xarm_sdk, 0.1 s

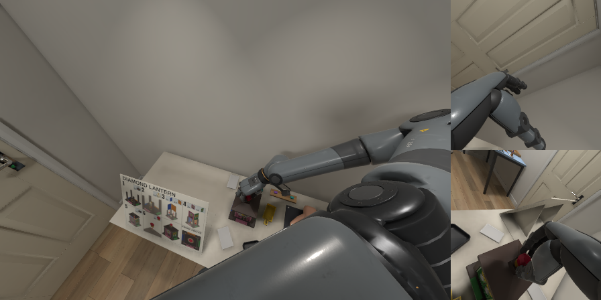R 332 -232 992, 0 -1 -100, 20 98 -1, 23, tips 16 24 123, 25 63 124, 6 64 123, -14 43 57. L 368 432 1447, 84 -54 5, -53 -81 25, 96, tips 17 13 122, 29 -106 123, 6 -107 125, -18 -107 121. Base. Head -23 51. Camera 118 -30 1666, 58 -25 -78, -40 -92 0
right.set_servo_cartesian([332.0, -232.5, 992.3, -179.3, -0.1, 168.3])
right.set_gripper_position(204)
right.move_thumb(15.6, 23.7, 123.5)
right.move_index(24.9, 62.6, 124.4)
right.move_middle(5.6, 63.9, 123.4)
right.move_ring(-13.5, 42.7, 56.8)
left.set_servo_cartesian([368.3, 432.5, 1447.4, 79.4, -75.1, 67.9])
left.set_gripper_position(850)
left.move_thumb(16.9, 12.6, 122.0)
left.move_index(29.1, -106.0, 123.5)
left.move_middle(5.6, -106.9, 124.6)
left.move_ring(-18.0, -107.0, 121.0)
base.move(0.0, 0.0, 0.0)
head.move(-23.5, 50.9)

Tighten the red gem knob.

right.set_servo_cartesian([331.9, -233.3, 987.4, -179.3, -0.3, 168.3])
right.set_gripper_position(220)
right.move_thumb(15.6, 23.5, 123.4)
right.move_index(24.9, 63.3, 124.6)
right.move_middle(5.6, 64.9, 123.5)
right.move_ring(-13.5, 41.4, 57.3)
left.set_servo_cartesian([369.8, 432.0, 1447.2, 79.6, -75.1, 67.6])
